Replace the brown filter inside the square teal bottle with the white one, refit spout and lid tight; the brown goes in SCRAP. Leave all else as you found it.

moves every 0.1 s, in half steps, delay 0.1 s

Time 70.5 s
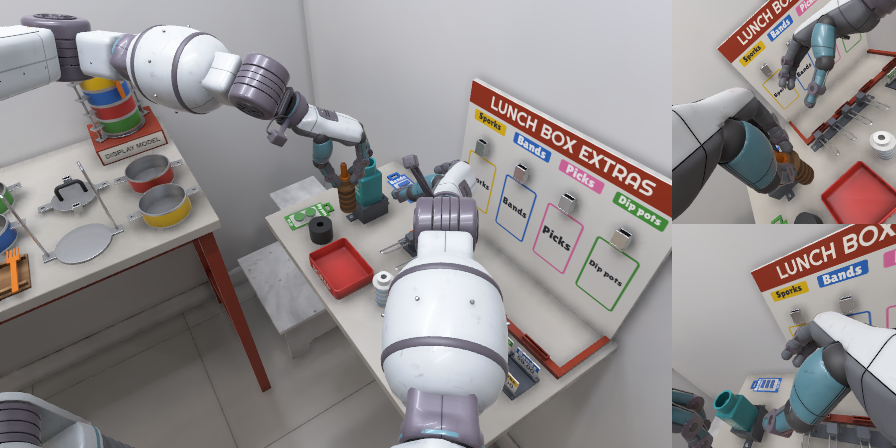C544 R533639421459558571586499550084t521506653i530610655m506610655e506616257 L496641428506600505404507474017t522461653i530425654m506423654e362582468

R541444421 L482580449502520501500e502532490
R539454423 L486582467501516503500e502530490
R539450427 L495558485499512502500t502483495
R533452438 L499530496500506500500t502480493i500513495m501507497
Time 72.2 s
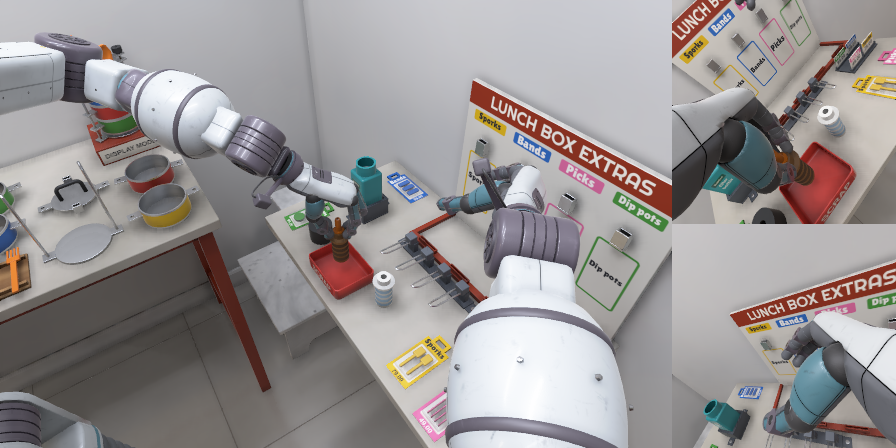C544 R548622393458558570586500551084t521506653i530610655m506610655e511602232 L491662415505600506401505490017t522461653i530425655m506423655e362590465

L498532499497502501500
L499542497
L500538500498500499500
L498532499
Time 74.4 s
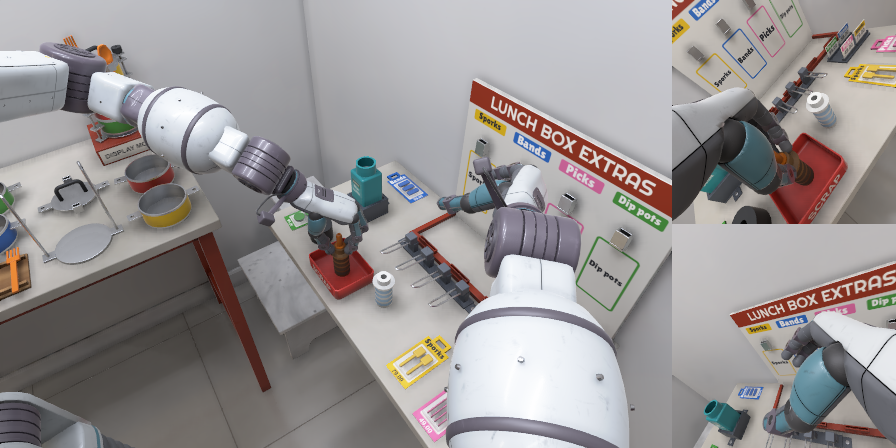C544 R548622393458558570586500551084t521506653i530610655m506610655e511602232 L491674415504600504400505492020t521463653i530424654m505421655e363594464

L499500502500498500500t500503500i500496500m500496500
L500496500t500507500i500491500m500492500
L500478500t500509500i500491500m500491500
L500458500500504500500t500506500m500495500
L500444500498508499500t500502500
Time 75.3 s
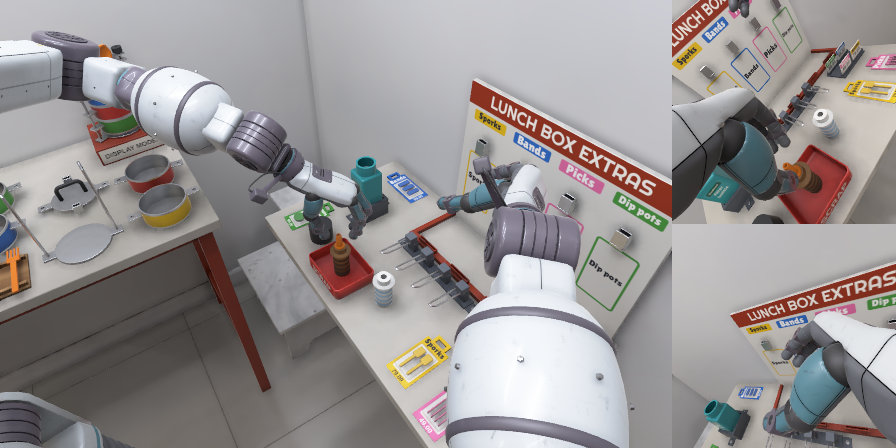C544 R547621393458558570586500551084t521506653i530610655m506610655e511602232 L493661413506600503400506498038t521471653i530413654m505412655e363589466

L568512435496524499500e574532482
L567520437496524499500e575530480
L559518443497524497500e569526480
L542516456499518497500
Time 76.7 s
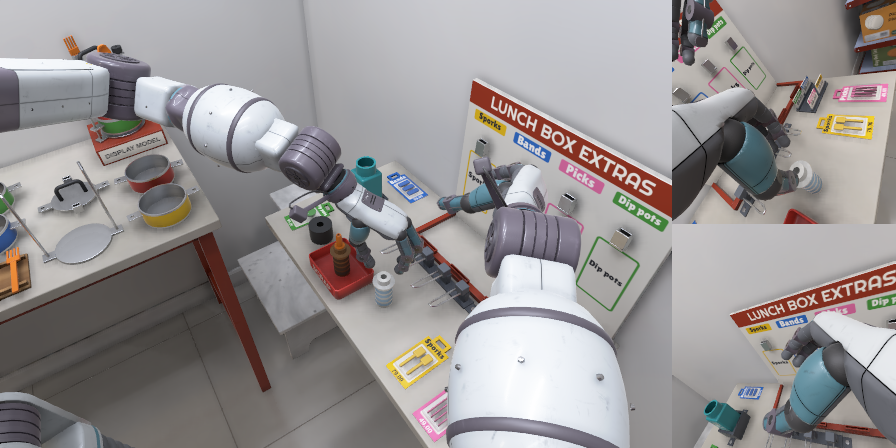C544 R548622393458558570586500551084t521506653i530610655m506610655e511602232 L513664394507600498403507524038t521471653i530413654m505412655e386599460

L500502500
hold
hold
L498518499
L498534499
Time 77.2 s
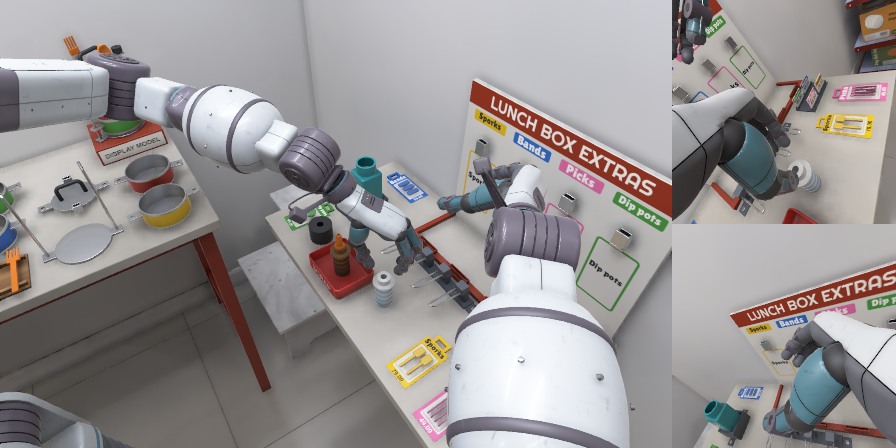C544 R548622393458558570586500551084t521506653i530610655m506610655e511602232 L513665394507600498403507524038t521471653i530413654m505412655e386599460

L498538499
L499530502
L499528502
L498526499
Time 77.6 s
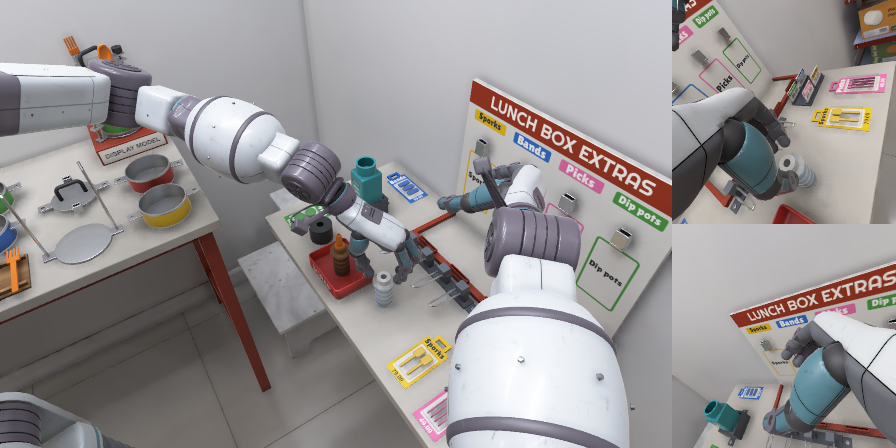C544 R548622393458558570586500551084t521506653i530610655m506610655e511602232 L513672394507600498403507524038t521471653i530413654m505412655e385602459

hold
L500504500
hold
hold
Lt500498500i500501500m500502500
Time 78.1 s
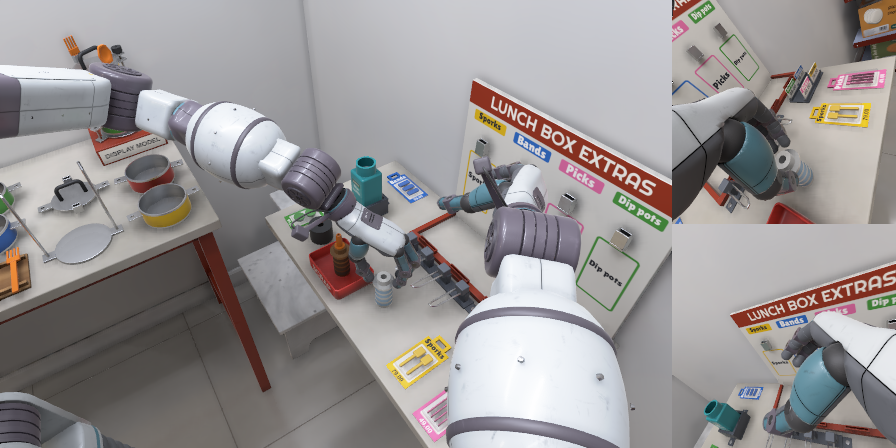C544 R548622393458558570586500551084t521506653i530610655m506610655e511602232 L513675394507600498403507524038t521471653i530413654m505412655e385603458

Lt500494500i500504500m500506500
Lt500491500i500508500m500509500
Lt500489500i500510500m500510500
Lt500499500i500510500m500501499
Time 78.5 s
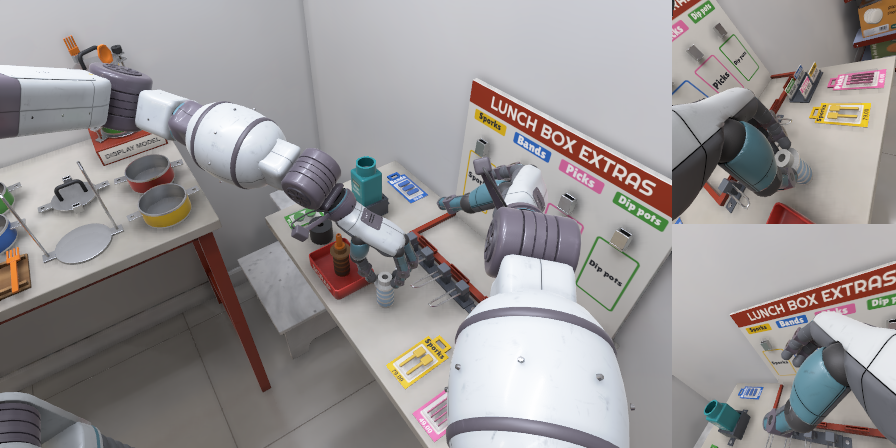C544 R548622393458558570586500551084t521506653i530610655m506610655e511602232 L513675394507600498403507524027t521465653i530419654m505418655e385603458

Lt501495498i500502499m501503498
Lt502486495i500505497m501505497
Lt502478493i500509495m501507497
L500498500t501486496i500506497m500506498
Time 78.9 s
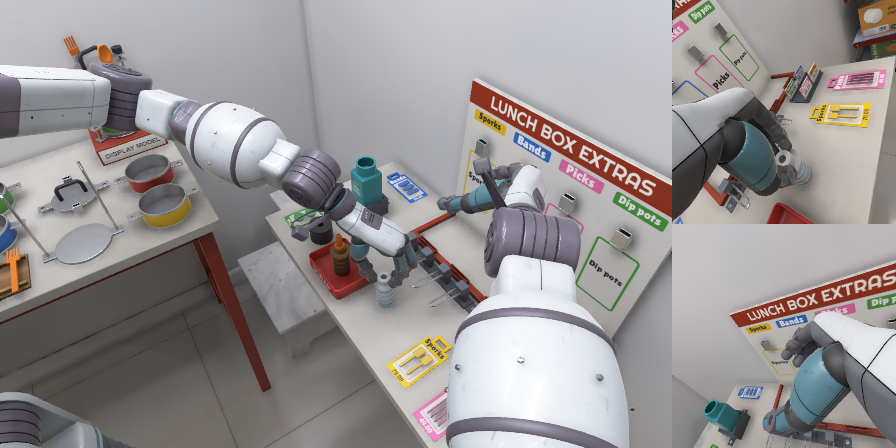C544 R548622393458558570586500551084t521506653i530610655m506610655e511602232 L513675394507600498403507524022t522462652i530422654m506419655e385603458

L501480503t501488497i500506498m500506498
L500458511
L498438529t501488497i500506499m501508498
L497430550
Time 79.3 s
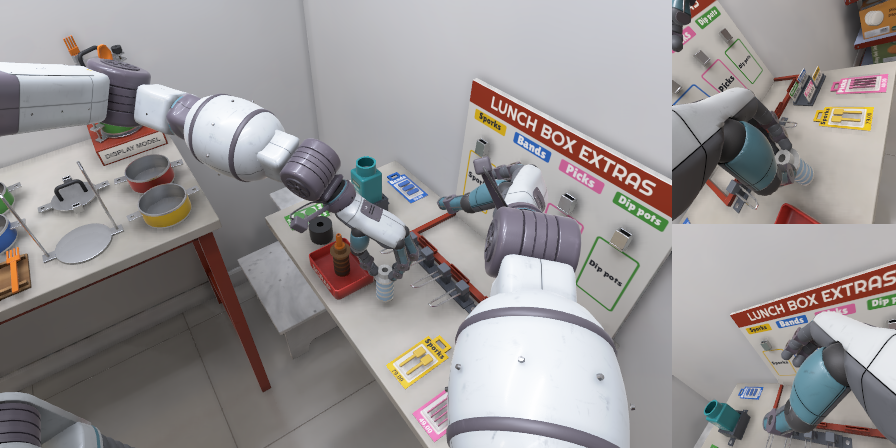C544 R548622393458558570586500551084t521506653i530610655m506610655e511602232 L513669395507600498403507525021t522461652i530422653m505418655e385602459

L497430567t501487496i499508498m501509497e476440530
L495436577t501488497i499507498m500508497
L496440582t501485496i499508498m500509497
L497444584t501487497
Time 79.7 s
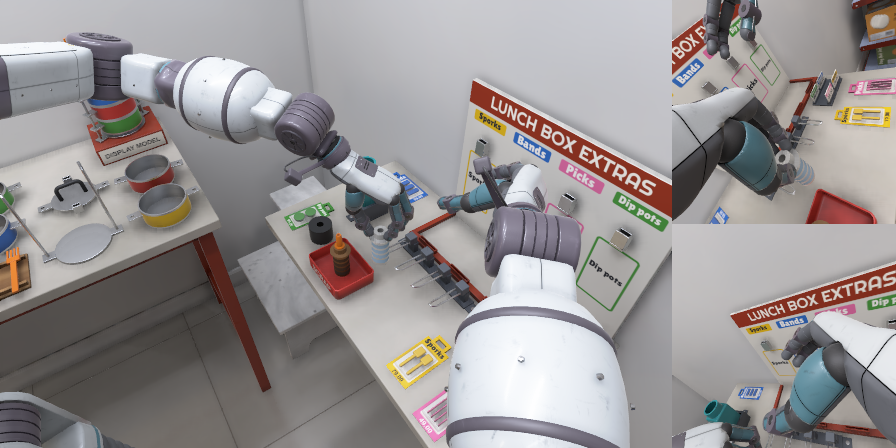C544 R548622393458558570586500551084t521506653i530610655m506610655e511602232 L512654410507600498403508524020t522461652i530423654m506419655e380590465

L498446587i500507498
L498450587
L496454588t502484495i500508497m501509496
L495454590t502485496i500507498
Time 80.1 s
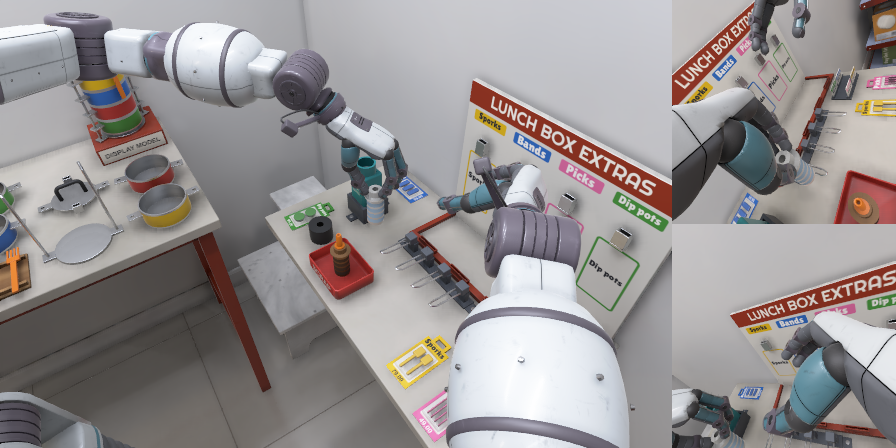C544 R548622393458558570586500551084t521506653i530610655m506610655e511602232 L511643428507600498403507525020t522461653i530423654m505419656e373581468

L496456592t502482495i500509497
L496460592t502480494i499510497m500510496e482470508
L496466594t502479493i499511496m500511495e487474506
L498470595e488480504
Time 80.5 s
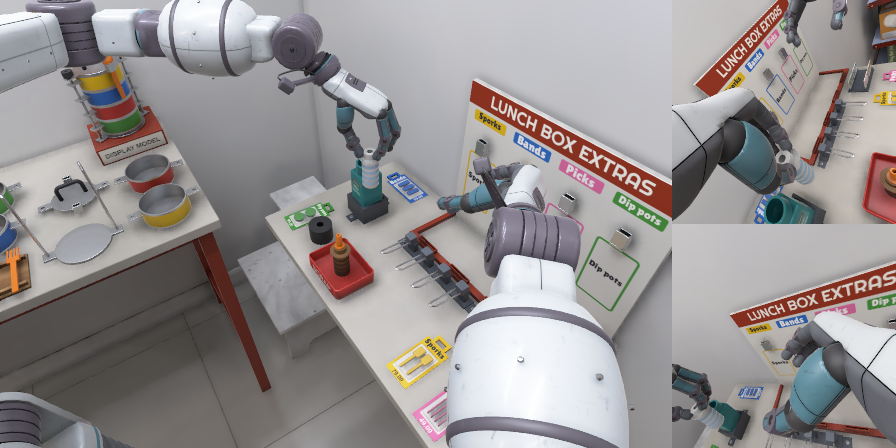C544 R548622393458558570586500551084t521506653i530610655m506610655e511602232 L509634448507600498403507525020t522461653i530423654m505419656e368575470

L497482586
L498498571
L500516542
L500522517
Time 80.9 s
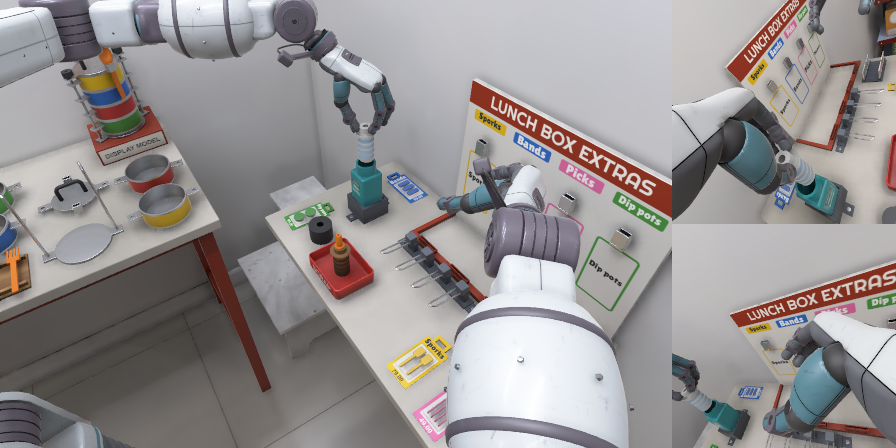C544 R548622393458558570586500551084t521506653i530610655m506610655e511602232 L508632465507600498403507525020t522461653i530423653m505419655e367572471

L499518502
Lt501486496i500507499m501509497
Li500506498
hold
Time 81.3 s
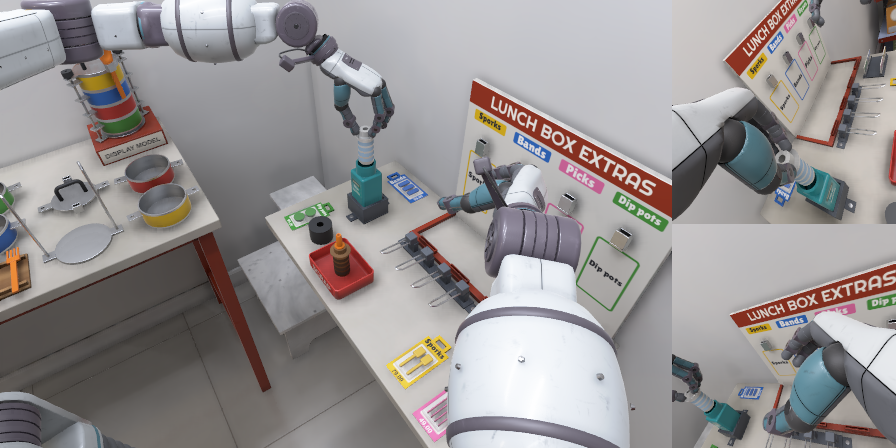C544 R548622393458558570586500551084t521506653i530610655m506610655e511602232 L508635466507600498403507525020t522461653i530423654m505419656e367573470

L500500500501500498500t501487496i500507498m501509496
L497502501504500495500
L496502501505500493500
L496506499504500495500
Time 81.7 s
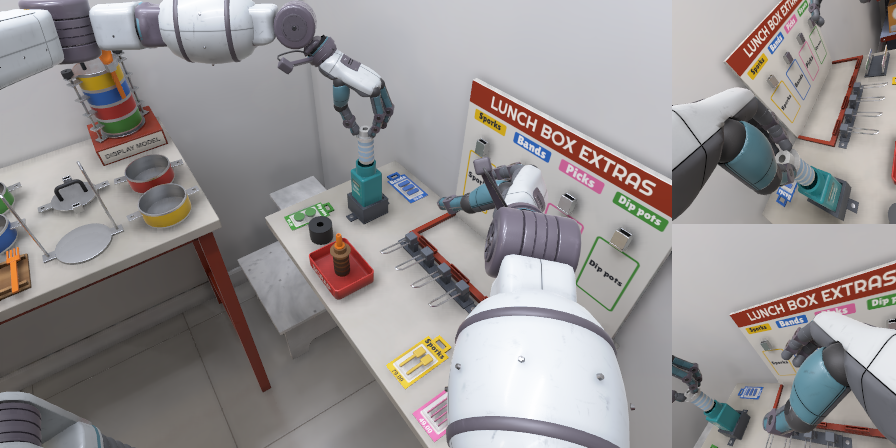C544 R548622393458558570586500551084t521506653i530610655m506610655e511602232 L508635466509600500403509525020t522461653i530423654m506419656e366573470

L498508499
L497512501
L499512502
L500512500
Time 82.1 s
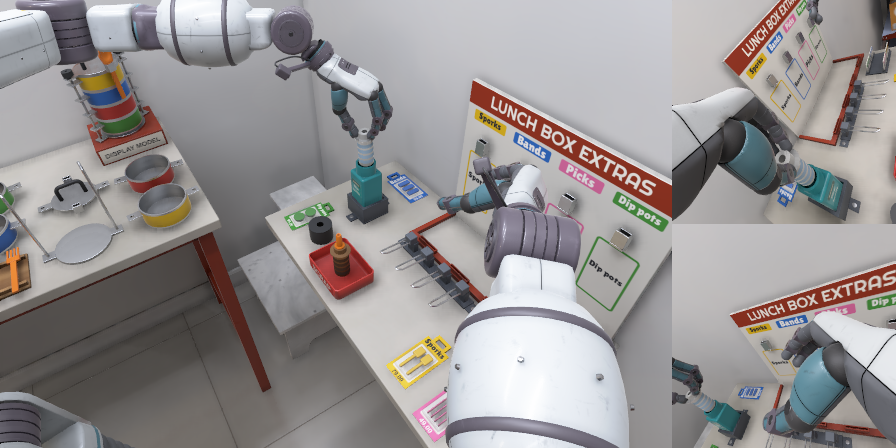C544 R548622393458558570586500551084t521506653i530610655m506610655e511602232 L507637466511599501404510525020t522461653i530423654m506419656e364573470

L500510500
L500510500
L500510500
L501512498
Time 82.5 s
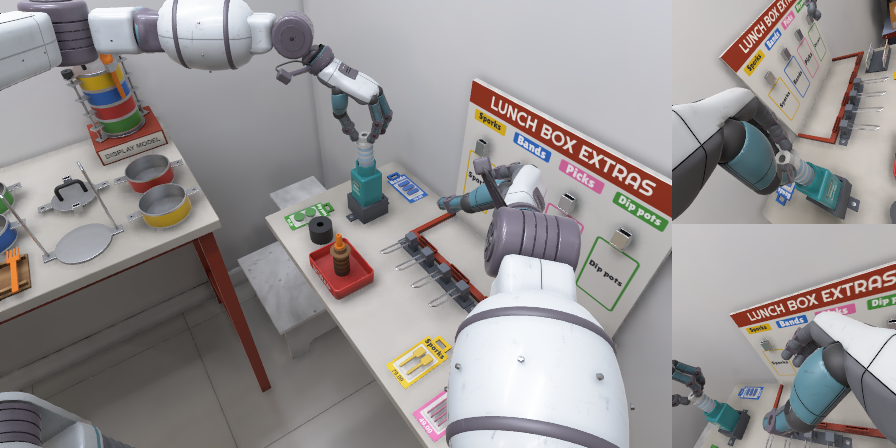C544 R548622393458558570586500551084t521506653i530610655m506610655e511602232 L507639466511599501404510525020t522461653i530423654m506419656e364574470

L500512500
L500512500
L500510500t502486496i499508498
L500512500
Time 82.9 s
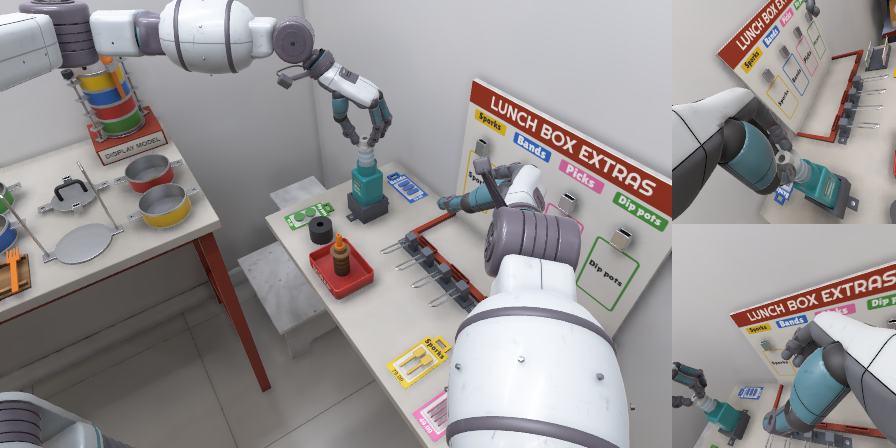C544 R548622393458558570586500551084t521506653i530610655m506610655e511602232 L507641466511599501404510525018t522461652i530423654m506422654e365575470

L500514500
L500514500
L500512500
L502512501
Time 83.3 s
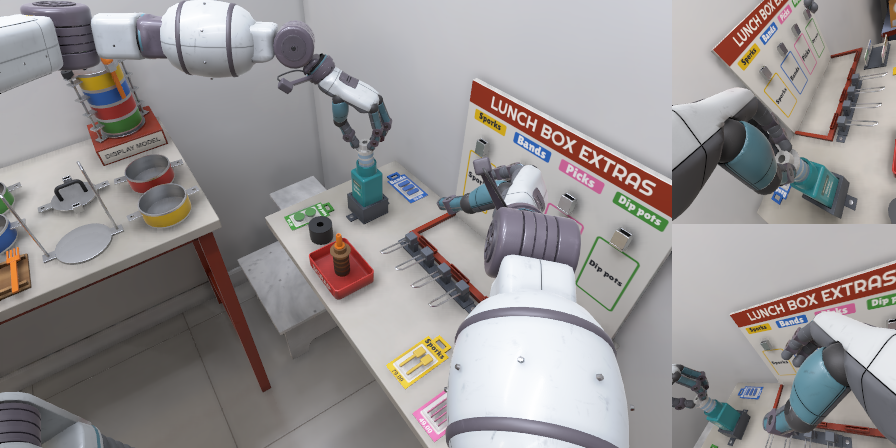C544 R548622393458558570586500551084t521506653i530610655m506610655e511602232 L507644466510599501404510525018t522461652i530423654m506422654e365576470

L502512501
L500512500
L500512500
L500512500
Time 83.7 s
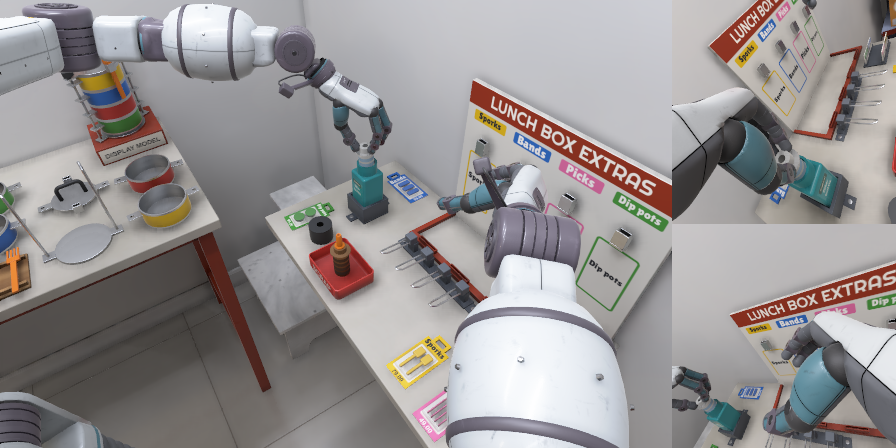C544 R548622393458558570586500551084t521506653i530610655m506610655e511602232 L507646466511599501404510525018t522461652i529423654m506422654e365577469

L500512500
L500512500
L499516502t502483495i500509497m500506498
L499520502t503481494i500511496m500507498
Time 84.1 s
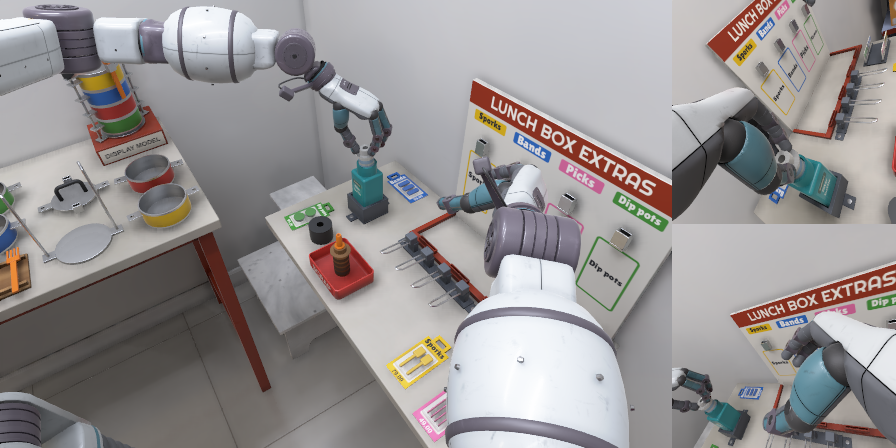C544 R548622393458558570586500551084t521506653i530610655m506610655e511602232 L507648466511599501404510525018t522461652i529423654m506422654e365577469

L501514503t503478493i500512496
L502512501t502484496i500508498m500505499
L500512500t502485496i500507498
L500512500t502484495i499508497
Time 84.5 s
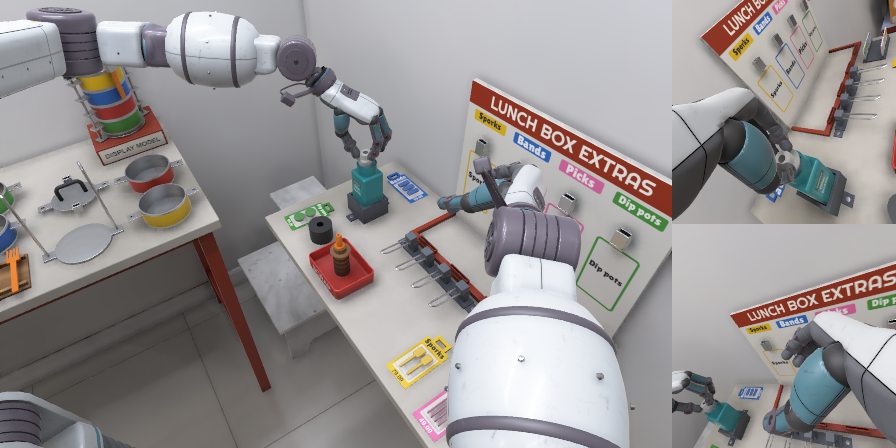C544 R548622393458558570586500551084t521506653i530610655m506610655e511602232 L507651466510599501404510525018t522460653i530423654m505422655e366579469

L500512500t502486496i499508497
L500512500
L500514500t502485495i500509497m501506498e504498501
L502514501t502486496i500508498m501505498
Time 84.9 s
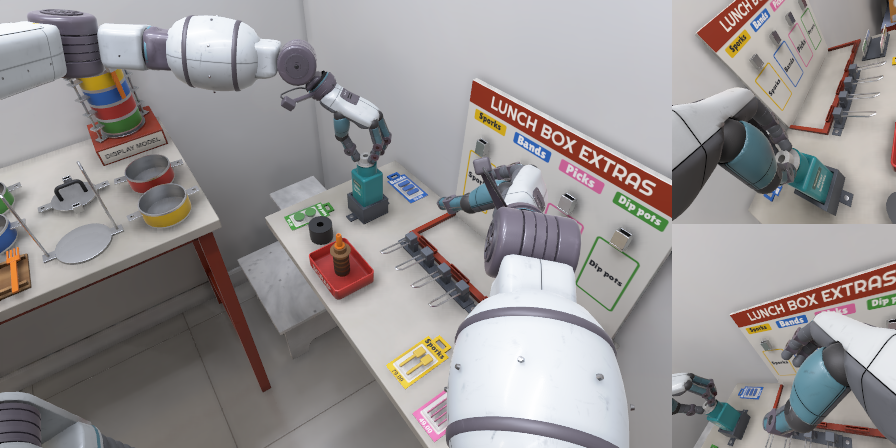C544 R548622393458558570586500551084t521506653i530610655m506610655e511602232 L507653466510599501404510525018t522460653i530423654m505422655e366579469

L500512500t503483495i500510497m501506498
L500514500t503481494i499511497m500507498
Lt503479493i499513496m500508497
hold
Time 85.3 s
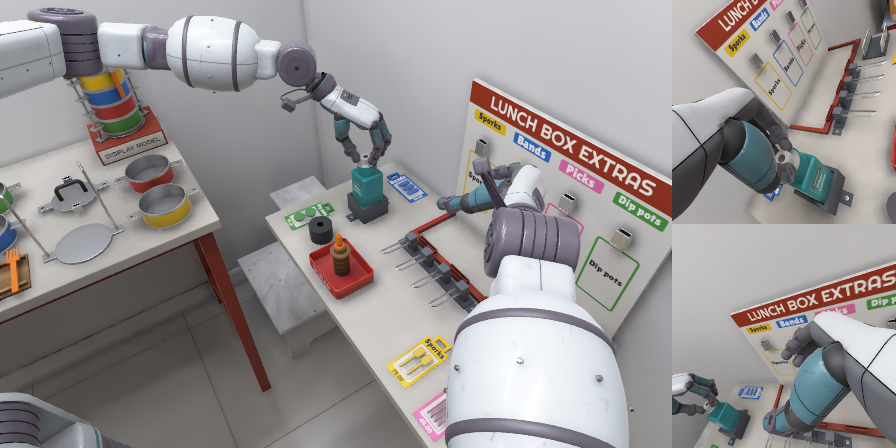C544 R547622393458558570586500551084t521506653i530610655m506610655e511602232 L507654466511599501404510525018t522460653i530423654m505422655e366579469

L502500501
hold
hold
hold
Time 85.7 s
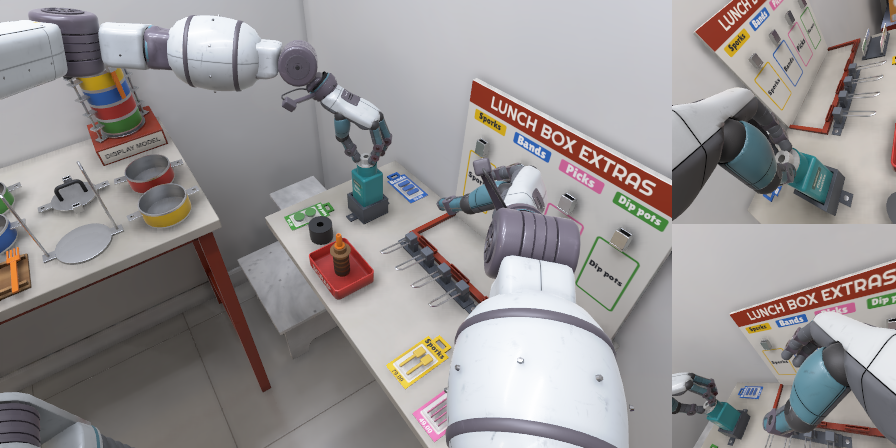C544 R548622393458558570586500551084t521506653i530610655m506610655e511602232 L507654466510599501404510525017t521460653i530423654m505422655e367579469

hold
hold
L500500500500502500500t502489497i500506498m501504499
L500500500500504500500t501500500i500501500m500501500
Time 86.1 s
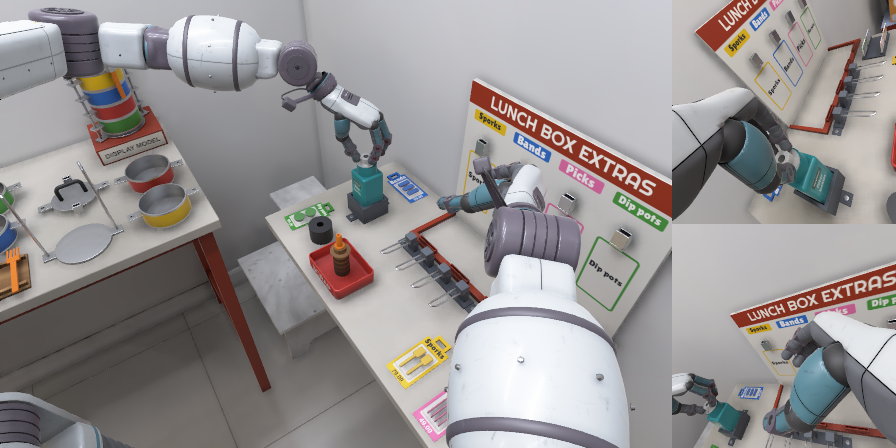C544 R548622393458558570586500551084t521506653i530610655m506610655e511602232 L507654466510599501404510525017t521460653i530423654m505422655e367579469

R500502500 Lt500501500i500499500m500499500
L498500499
Lt500501500i500499500m500499500
Li500499500m500499500
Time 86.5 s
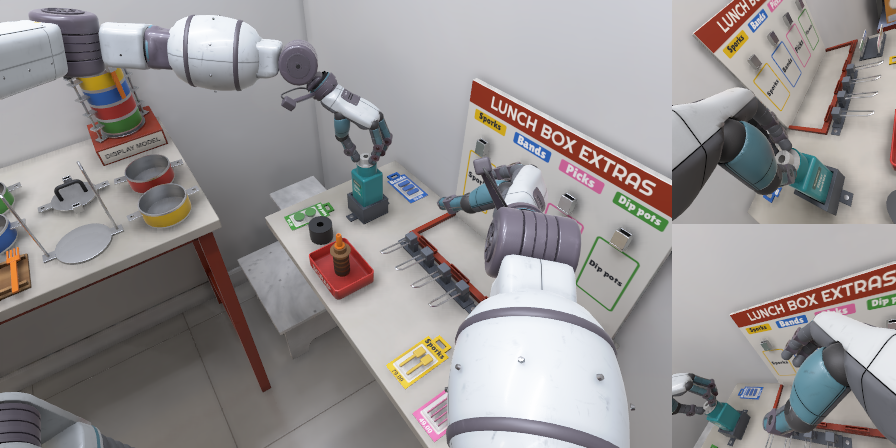C544 R548622393458558570586500551084t521506653i530610655m506610655e511602232 L507653466510599501404510527021t522462653i530422654m505420655e367579469

L500500500498498499500t500505500i500495500m500494500
L500494500498496499500t500507500i500492500m500492499
L500478500500494500500i500494500m500495499
L498460495500492500500
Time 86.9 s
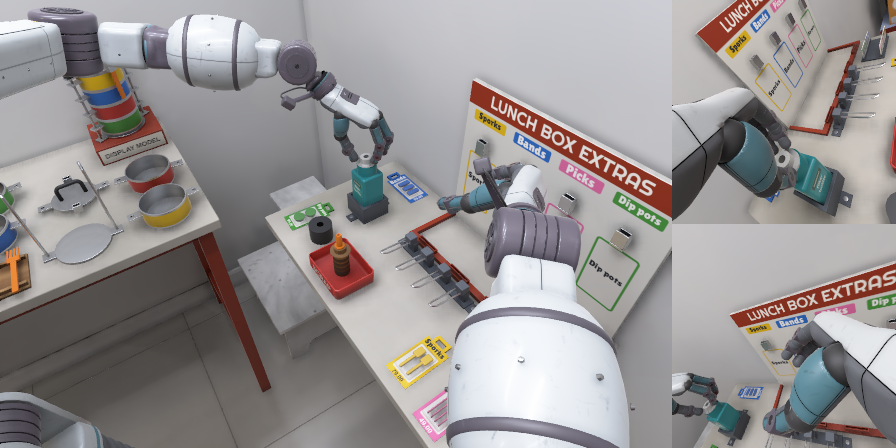C544 R548622393458558570586500551084t521506653i530610655m506610655e511602232 L507652466511599500404510525033t522468653i530415654m505414654e366579469

L488462468500484500500m501500500
L478474437498476499500
L469494414498472499500
L466510407498472499500
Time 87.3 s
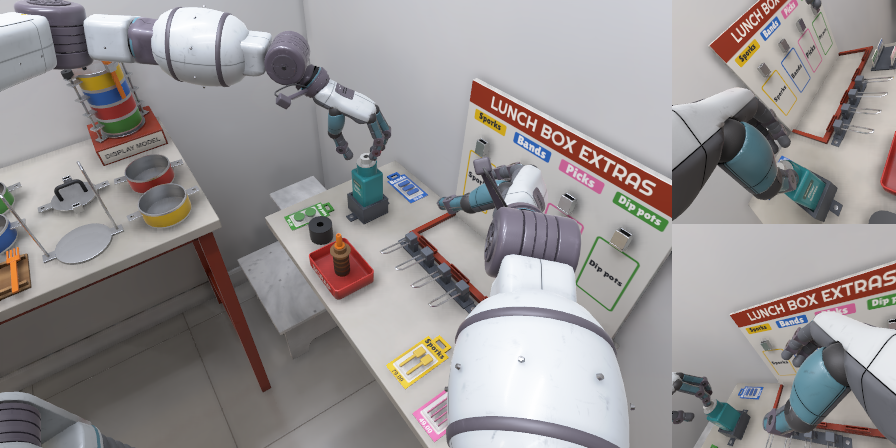C544 R548622393458558570586500551084t521506653i530610655m506610655e511602232 L504646457511599501401511511035t522469653i530414654m506413654e362575470

L467522403497470501500
L468526406497470501500
L468528406498470499500
L469528408498470499500
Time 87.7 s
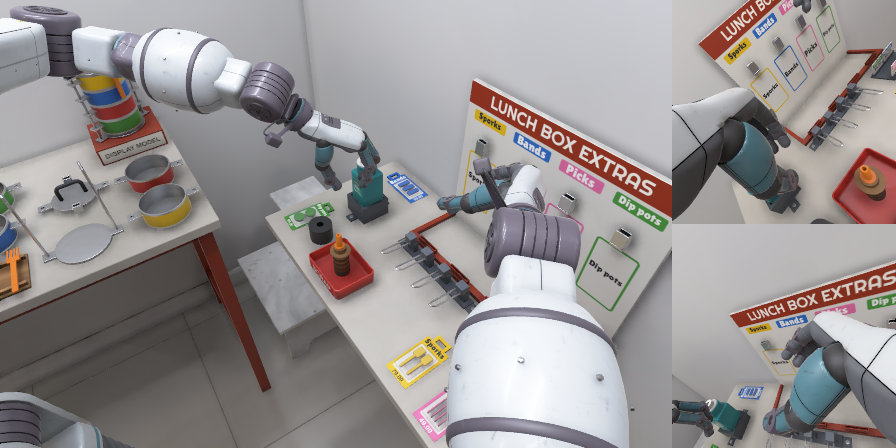C544 R548622393458558570586500551084t521506653i530610655m506610655e511602232 L498650437510599502401510489035t522470653i530414654m506413654e358578469

L470528413498472499500
L473526422500474500500e520544486
L479522439500480500500
L488514462500486500500
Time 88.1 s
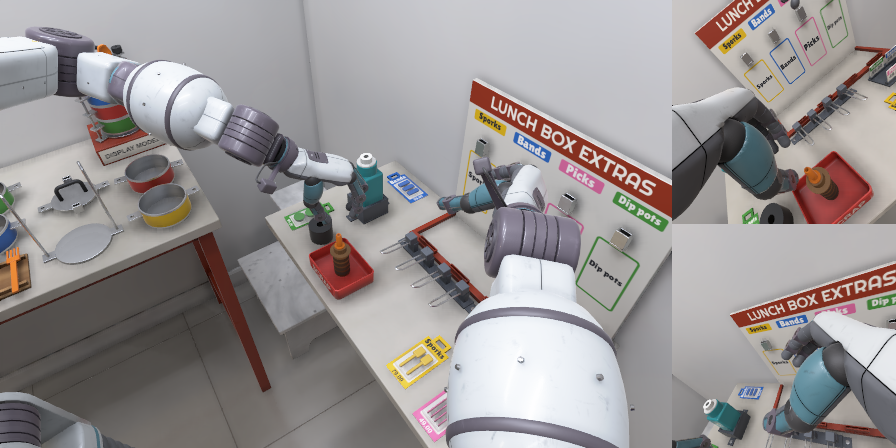C544 R548622393458558570586500551084t521506653i530610655m506610655e511602232 L492655419511599504406511469035t522470653i530414654m506413654e360587466

L492510480
hold
L500500500499500502500
hold
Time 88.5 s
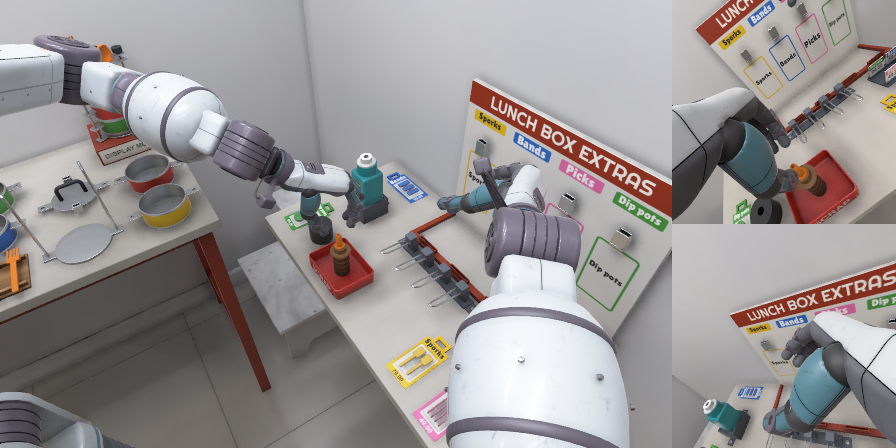C544 R548622393458558570586500551084t521506653i530610655m506610655e511602232 L491657415511599504407511465035t522470653i530414654m506413654e362591465

hold
hold
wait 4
L503514499t500498500i500503500m500503500
L504528499t500496500i500504500m500504500
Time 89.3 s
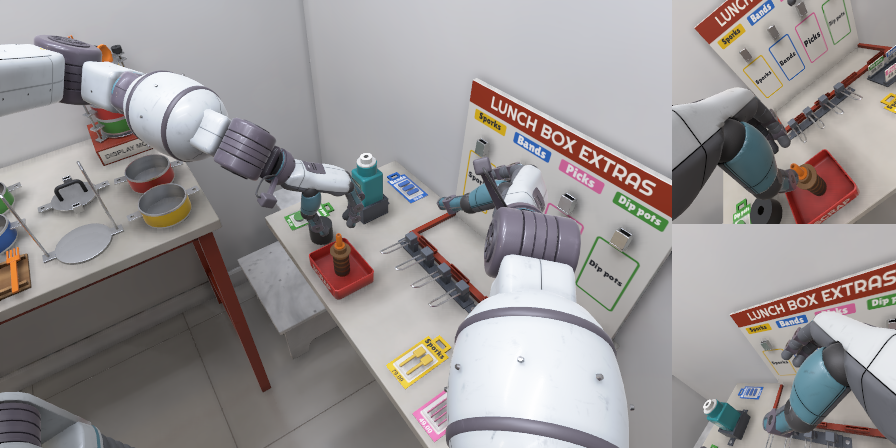C544 R548622393458558570586500551084t521506653i530610655m506610655e511602232 L491657415510599504407511465035t522470653i530414654m506413654e362591465

L504534501i500504500m500504500
L501530503t500497500i500503500m500504500
L499528502t500499500i500501500m499500500
L500524500t500492498i500506498m500502499
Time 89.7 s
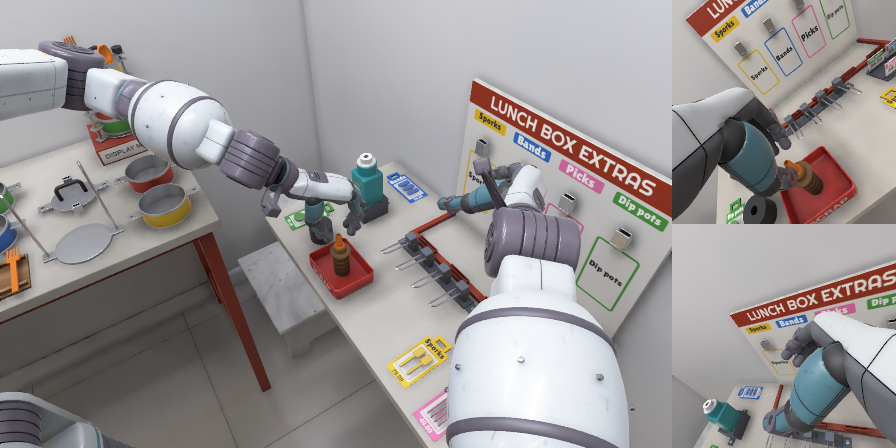C544 R548622393458558570586500551084t521506653i530610655m506610655e511602232 L492663416510599504407511465027t522466653i530418654m506418654e362594464

L500512500t499499500i500501500m500501500
L500504500t500497500i500502500
Lt501491498i500506499m500504499
Lt500502500i500499500m500499500
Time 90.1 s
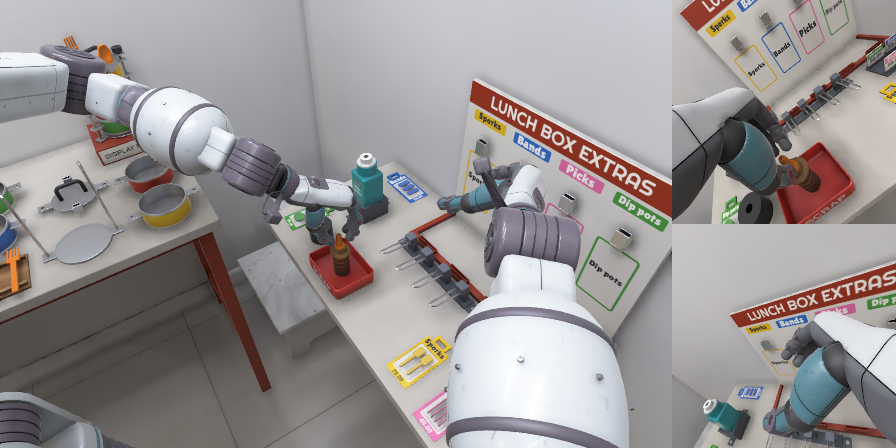C544 R548622393458558570586500551084t521506653i530610655m506610655e511602232 L491666416510599504407511465022t521463652i530421654m506419654e362595463

Lt499503501i500498501m500500501
Lt499502502i500500501m500503501
Lt500499501
Lt500496500i500504500m500505500
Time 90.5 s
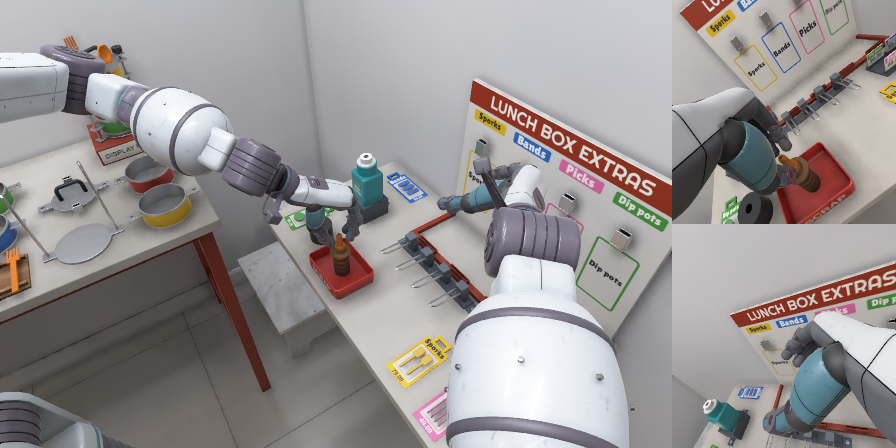C544 R548622393458558570586500551084t521506653i530610655m506610655e511602232 L491666416510599504407511465021t521462653i530422654m506421655e362595463

Lt500495500i500504500m500505500
Li500504500m500505500
Lt500496500i500504500m500505500
Lt500496500i500504500m500505500
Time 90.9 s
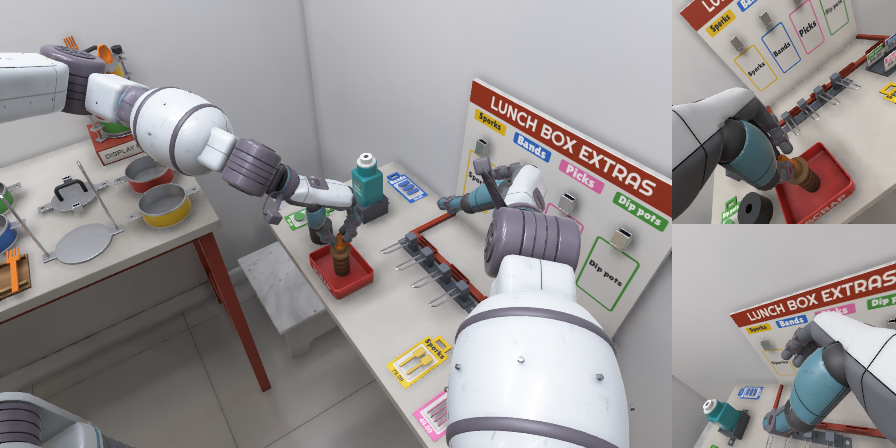C544 R548622393458558570586500551084t521506653i530610655m506610655e511602232 L491666416510599504407511465009t521457653i530427654m506428654e362595463

Lt500496500i500504500m500505500
Lt500501500i500500501m500505500
Lt500497499i500502499m500500499
Lt500493497i500504498m500500498
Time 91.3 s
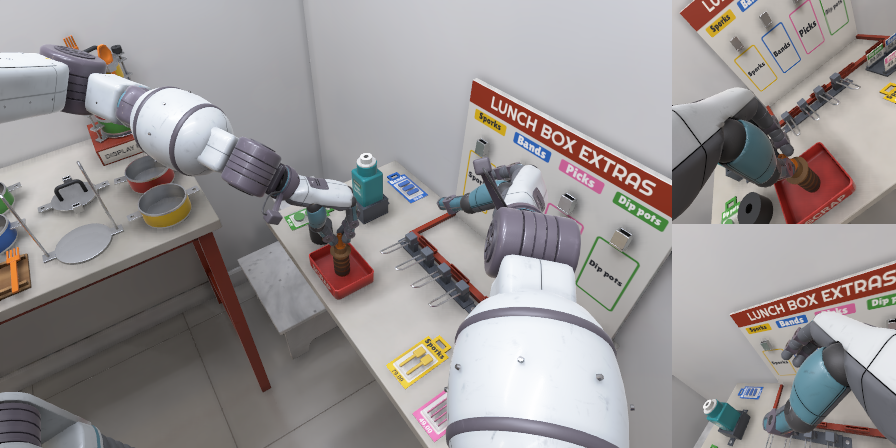C544 R548622393458558570586500551084t521506653i530610655m506610655e511602232 L491666415510599504407511465004t522456654i530430655m506432655e362595463

L500498500m500500499
L500486500t501494498m500502499
L502474501t501495499m500503499
L504462508
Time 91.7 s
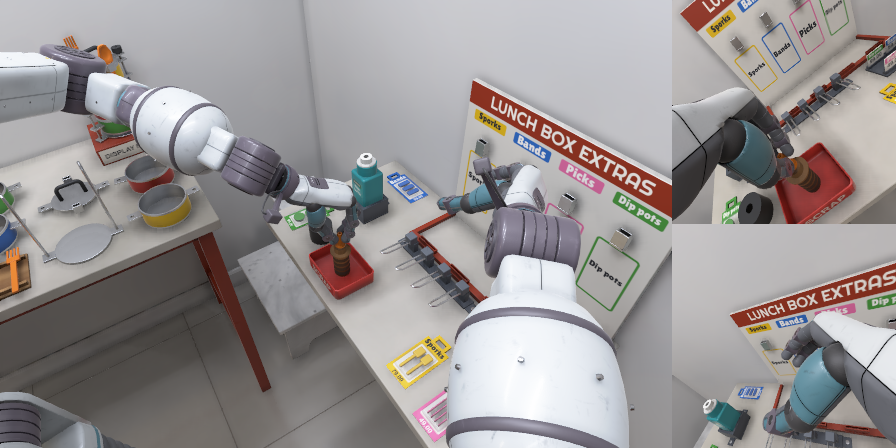C544 R548622393458558570586500551084t521506653i530610655m506610655e511602232 L491665415510599504407511465002t521454652i530431654m506431654e362595463

L508456520
L515446546e496458516
L524442568t500494498i499504499
L531440584
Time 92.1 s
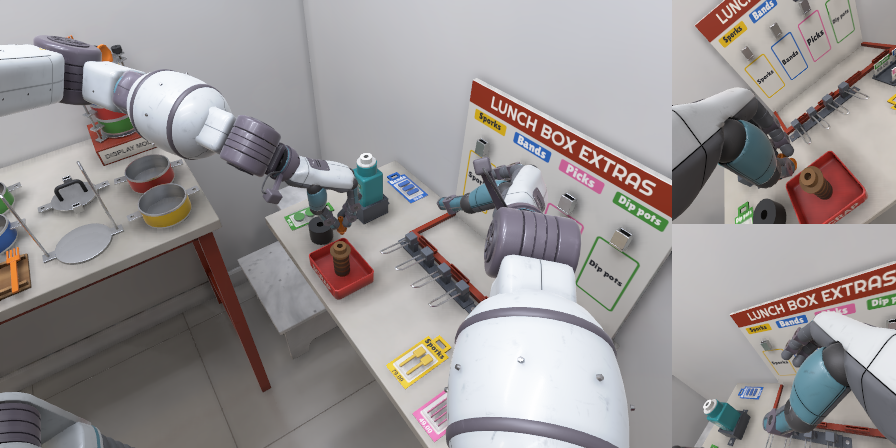C544 R548622393458558570586500551084t521506653i530610655m506610655e511602232 L493656420510599504407511465002t522454653i530431654m505432654e362589466

L533448591
L534452595t501493498i500505498
L534456595t501492498m501503499
L535462596
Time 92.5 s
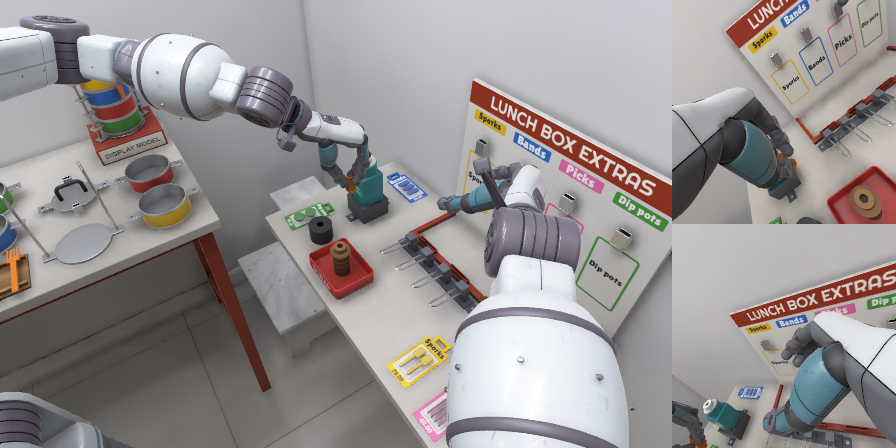C544 R548622393458558570586500551084t521506653i530610655m506610655e511602232 L498646437510599504407510465002t521454653i529431654m505432654e361581468

L535470598
L533486591e511486504
L529500579501500498500
L517516547
